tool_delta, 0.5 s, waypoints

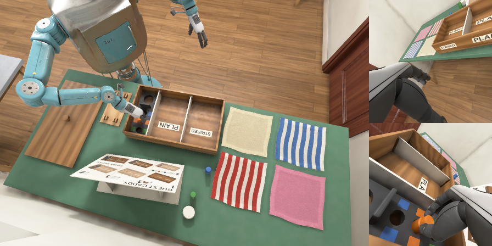R -280 987 429, 1 100 -1, 89 -2 -45, 15, tips 16 31 124, 20 61 125, 5 62 125. L 30 884 856, 0 100 0, -61 0 79, 96, tips 15 12 123, 21 -106 124, 4 -106 125. Base. Camera 1063, -4 93 37, 100 4 0

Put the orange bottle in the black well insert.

R500499501500500500503t500498500i500502500m500502500 L501499499500500500500 B500500500
